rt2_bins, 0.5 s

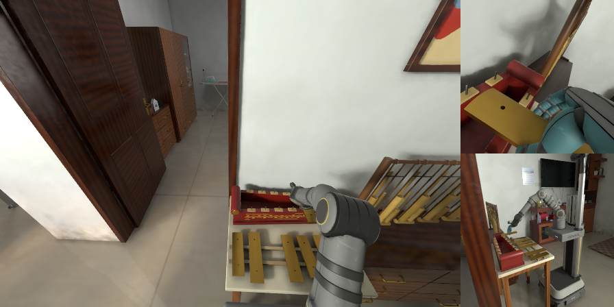R 549 -205 163, 35 0 -94, 1 -100 0, 45, tips 11 11 104, 17 68 105, 3 69 105. Base. Camera 30 162 818, 84 4 -55, 4 -100 0

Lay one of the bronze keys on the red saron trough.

0 179 70 123 128 129 127 161 129 129 128 128 128 128 128 128 128 128 128 128
